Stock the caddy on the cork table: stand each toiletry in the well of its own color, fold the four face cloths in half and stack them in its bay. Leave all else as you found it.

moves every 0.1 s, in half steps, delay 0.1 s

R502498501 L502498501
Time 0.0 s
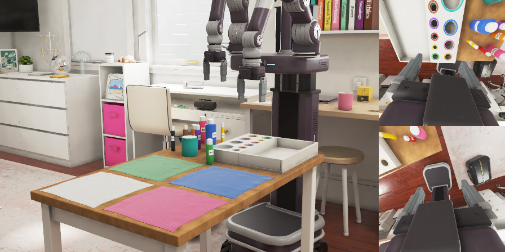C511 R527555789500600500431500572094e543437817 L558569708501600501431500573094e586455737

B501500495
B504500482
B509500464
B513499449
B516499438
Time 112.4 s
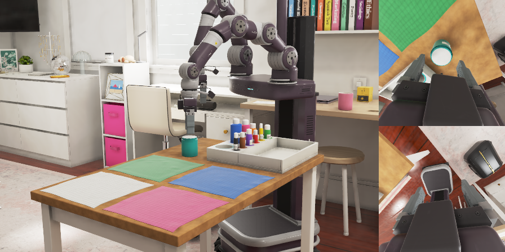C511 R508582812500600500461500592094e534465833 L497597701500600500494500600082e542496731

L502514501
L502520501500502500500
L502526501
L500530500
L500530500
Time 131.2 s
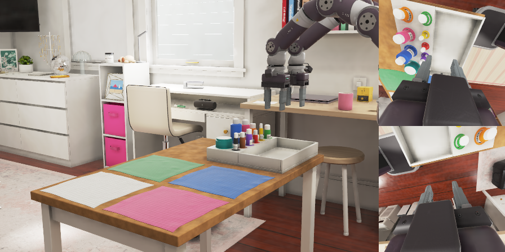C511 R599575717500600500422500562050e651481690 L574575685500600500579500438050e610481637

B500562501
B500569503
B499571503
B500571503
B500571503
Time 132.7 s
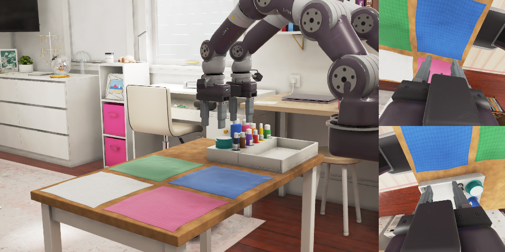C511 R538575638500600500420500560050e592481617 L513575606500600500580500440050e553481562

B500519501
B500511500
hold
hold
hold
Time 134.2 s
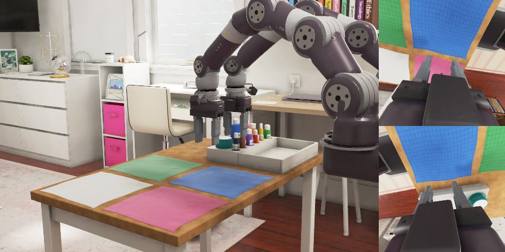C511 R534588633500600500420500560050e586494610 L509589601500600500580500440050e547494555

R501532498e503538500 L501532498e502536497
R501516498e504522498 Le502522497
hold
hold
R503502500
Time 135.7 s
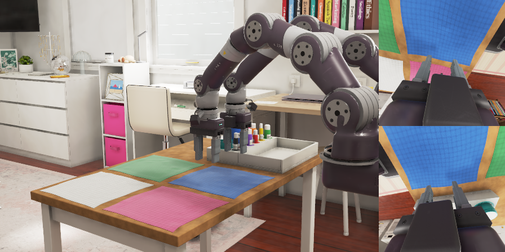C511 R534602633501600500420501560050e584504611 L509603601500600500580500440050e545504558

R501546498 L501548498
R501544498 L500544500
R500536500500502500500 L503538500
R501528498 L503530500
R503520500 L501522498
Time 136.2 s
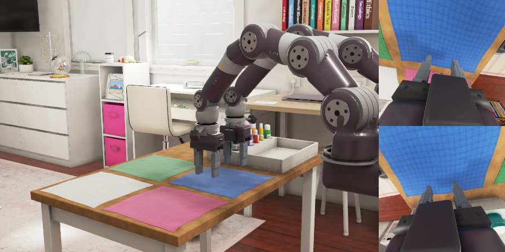C511 R533611633501600500420501560050e581509612 L510612601500600500580500440050e543510560

R501512498 L500512500
R500506500 L501506498
hold
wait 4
R501502498 L501504498
hold
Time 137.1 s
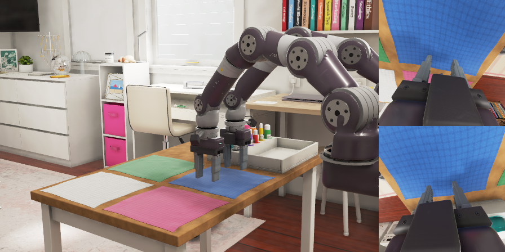C511 R533613633501600500420501561050e580511613 L509615601500600500580500440050e543511561

hold
hold
R503504500 L500502500
L500504500
R501508498502500501500 L501508498
R500510497 L500512497
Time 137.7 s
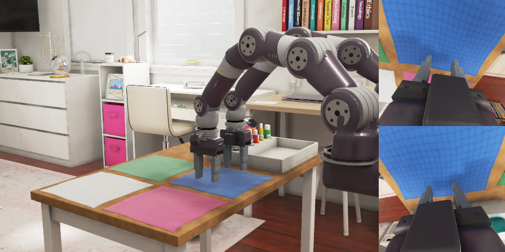C511 R534614633500600500420501561050e580511613 L509615601500600500580500440050e542512561

R500514497 L500514497
R501514498 L498512499
R501512498 L498512499
R501510498 L500510497
R501508498 L501508498
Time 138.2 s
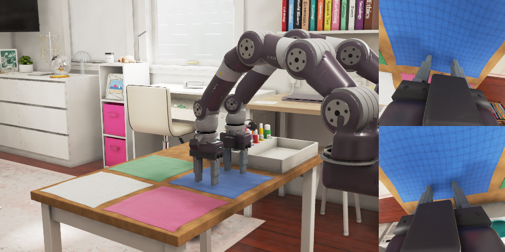C511 R533617633500600500420500560050e579513613 L509618600500600500580500440050e542514561

R501508498 L501506498
R501508498 L500506500
R503508500 L501508498
R503506500 L501506498
L501504498
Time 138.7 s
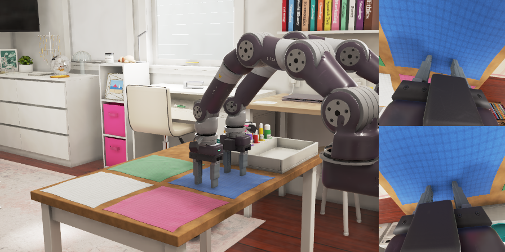C511 R533618633500600500420500560050e579514613 L509620600500600500580500440050e541515562

hold
hold
L503502500
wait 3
L500502500
hold
L501504498
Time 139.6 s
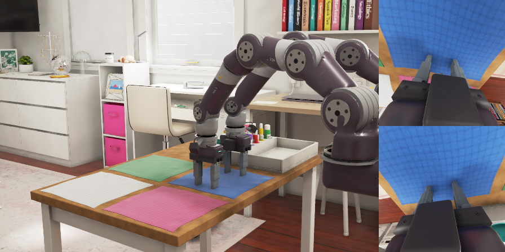C511 R533618633500600500420500560050e579514613 L509621600500600500580500440050e541516562

L501504498
hold
hold
R501504498500500500492 L501504498501500498492
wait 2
R503504500
R503504500500500500494 L500504500502500501494
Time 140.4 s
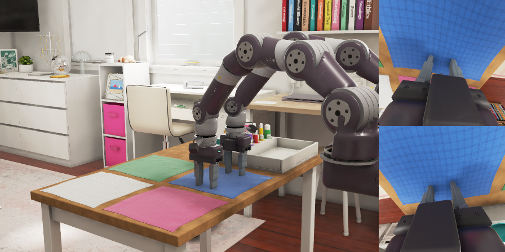C511 R533618633500600500420499560043e579514613 L509621600501600500580499440042e541516562

hold
hold
hold
R501504498500500500494 L500504500500500500494
hold
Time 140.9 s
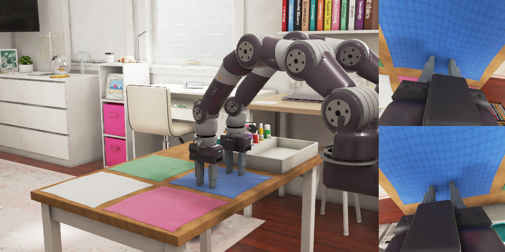C511 R533618633500600500420499560031e579514613 L509621600501600501580500440031e541516562

hold
hold
R501504498500500500493 L503504500500500500494
hold
hold
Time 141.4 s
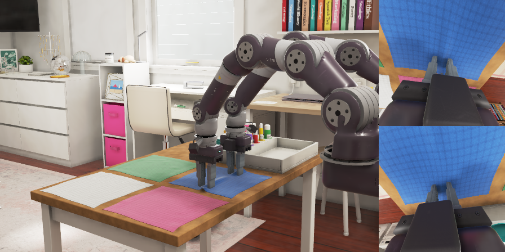C511 R533618633500600500420499560025e579514613 L509621600501600500580499440025e541516562

hold
R501504498500500500494 L501504498502500501493
hold
L501504498500500500500
hold
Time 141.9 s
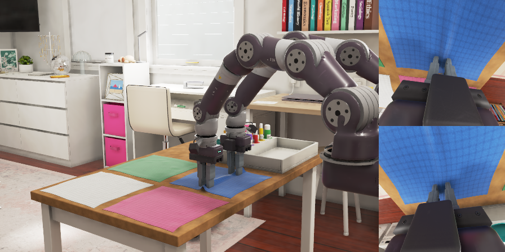C511 R533618633500600501420499560019e579514613 L509621600500600501580500440018e541516562

R503504500500500500493 L501504498500500500494
hold
hold
hold
R502504501500500500494 L504504498498500499494
R502504501500500500494 L504504498498500499494
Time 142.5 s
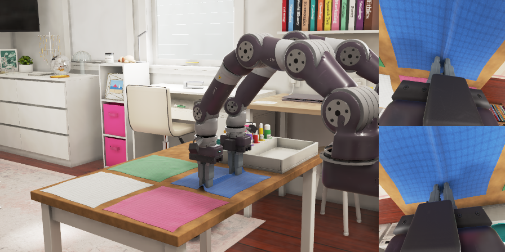C511 R533618633500600500420499560013e579514613 L509621601500600501580501440013e541516562

L501504498500500500495
hold
hold
R501504498
hold
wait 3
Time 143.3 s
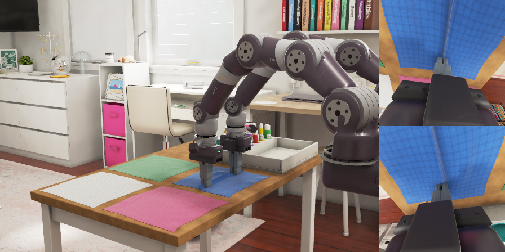C511 R533618633500600500420499560005e579514613 L509621601500600501580500439002e541516562

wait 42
R501502498 L502500497
R501498498 L502496497
R501488498 L501486498
R501480498500500500495 L502478501499500502500
R500472500502500501500 L503468500
R501466498 L504462498500500503500
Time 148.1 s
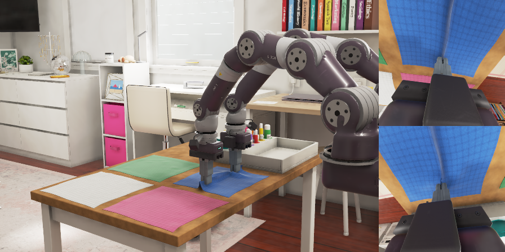C511 R533615633499600501420499560002e580511612 L509616600500600500580500440002e542512561

R501458498500500503500 L501456498
R501454498 L501452498
R500452500502500501500 L502452497502500501500
R501452498502500501500 L504454498500500503500
R502452497503500502500 L504454498502500504500
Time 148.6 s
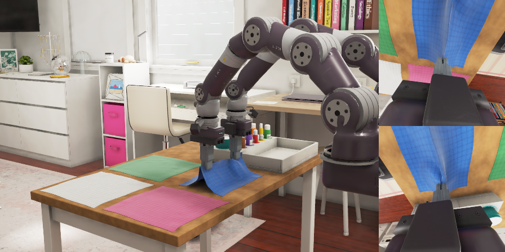C511 R533602632498600502420497560002e584503610 L509604600498600502580503440002e546504557

R501452498505500506500 L505452496504500505500
R501452498506500509500 L505452496506500509500
R501452498507500510500 L505452496507500510500
R503452500507500510500 L504452498507500510500
R503452500509500509500 L502452497507500510500
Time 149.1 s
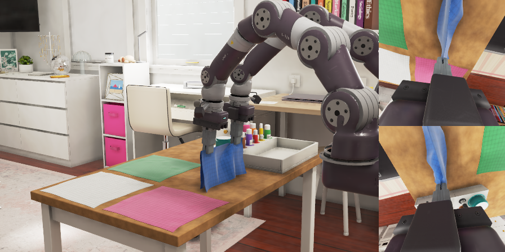C511 R534589632490599507421488560002e591494606 L510591600490599507579512440002e551494551

R501452498507500507500 L504452498506500509500
R501452498506500509500 L505452496506500509500
R501454498506500509500 L505454496507500507500
R502458497507500507500 L502458497507500507500
R502466497505500506500 L502466497505500506500
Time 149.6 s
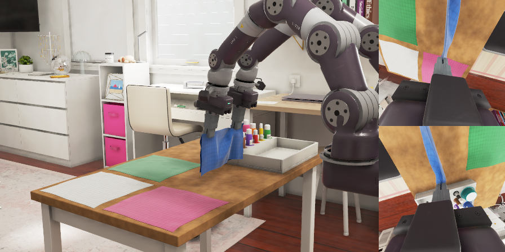C511 R534577632482598513422478559002e598486602 L511578599483598513578522441002e557486545

R501474498504500505500 L502474497504500505500
R502484501 L503484500502500504500
R503490500502500501500 L503492500
R501496498502500501500 L501496498
hold
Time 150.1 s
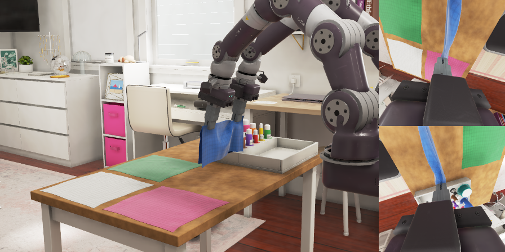C511 R534572632480597515423475558002e601484601 L511574599480597515577525441002e559484543

hold
hold
hold
hold
B500495500
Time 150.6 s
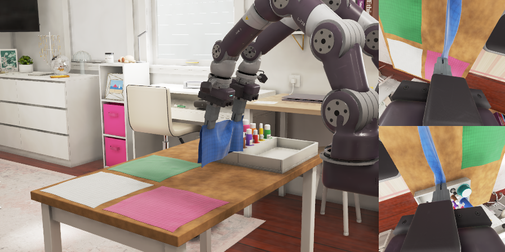C511 R534572632480597515423475558002e601484601 L511574599480597515577525441002e559484543

B499486500
B498474500
B497463499
B496453499
B496445499
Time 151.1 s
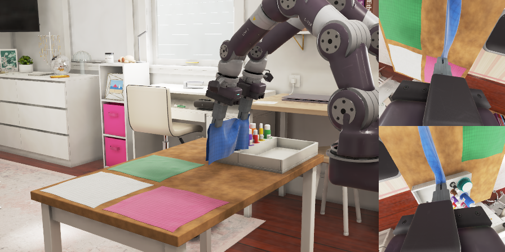C511 R544572643480597516423475559002e611484612 L521574610480597515577525441002e569484554

B496439499
B495434499
B495432499
B495432499
B495434499
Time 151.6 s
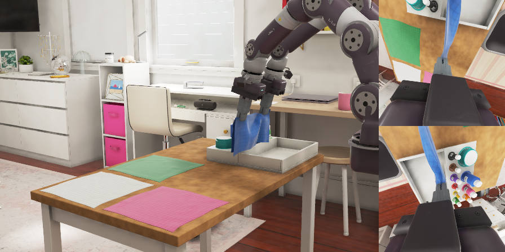C511 R564572666480597515423475559002e629484633 L541574633480597515577525441002e587484574

B495439499
B496446499
B497453500
L500502497 B498464500
B498475500
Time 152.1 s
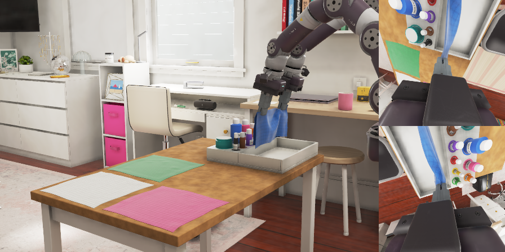C511 R585572690480597515423475559002e651484658 L562574657480597515577525441002e610484600

B499487499
hold
hold
hold
hold
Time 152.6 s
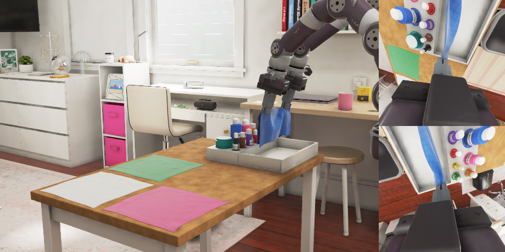C511 R587572692480597516423475559002e654484661 L563574659480597515577525441002e612484603

hold
hold
hold
hold
hold
hold
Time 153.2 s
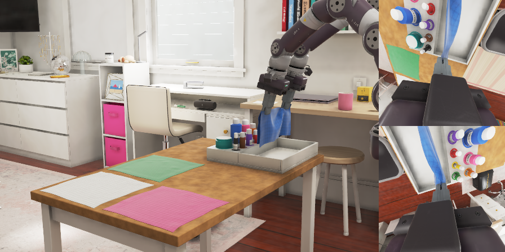C511 R587572692480597516423475559002e654484661 L564574659480597515576525441002e612484603

hold
hold
R500502500 L500502500
R499504502 L499504502
R497508505 L495508504
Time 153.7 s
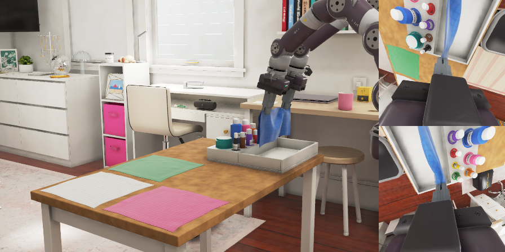C511 R587573692480597515423475559002e653484661 L563574660480597515576525441002e611484603

R491510509 L493510507
R489514512 L489514512
R487516515 L486516517
R484520518 L483520517502498501500
R483520520 L482520519
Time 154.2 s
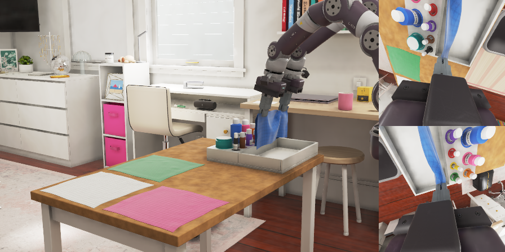C511 R585575695480597515423475559002e651487663 L561577662480597515577525441002e609487606

R483522520502498501500 L482522519
R484522518 L482522519
R486518517 L484518516
R489516512500500503500 L489516512
R494516508 L494516508502500501500
